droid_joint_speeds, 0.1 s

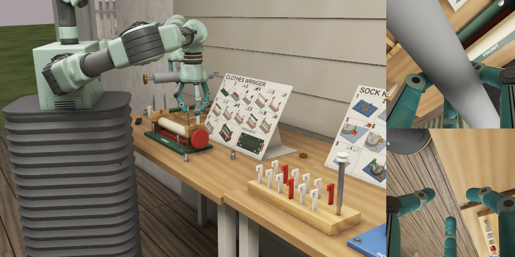R joints 113 42 -100 111 -107 108 -126, 449 -195 240, 0 0 -100, 93 -37 0, 50, tips 0 -33 146, 28 17 147, -28 16 146. L joints 113 63 -97 117 -116 120 -60, 409 324 245, 0 0 -100, 30 -95 0, 11, tips 0 29 145, 5 -2 144, -4 -3 145. Torso joints 323. Base. Camera 390 -1527 566, 4 96 -28, 100 -5 -3

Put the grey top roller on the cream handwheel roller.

[0.00, 0.00, 0.00, 0.00, 0.00, 0.00, 0.00, 0.65, 0.000, 0.000, 0.000, 0.000, 0.000, 0.000, 0.000, 0.000, 0.000, -0.01, -0.10, -0.03, 0.14, 0.07, -0.17, -0.80, 0.76, 0.000, 0.000, 0.000, 0.000, 0.000, 0.000, 0.000, 0.000, 0.000, 0.000, 0.000, 0.000, 0.00]
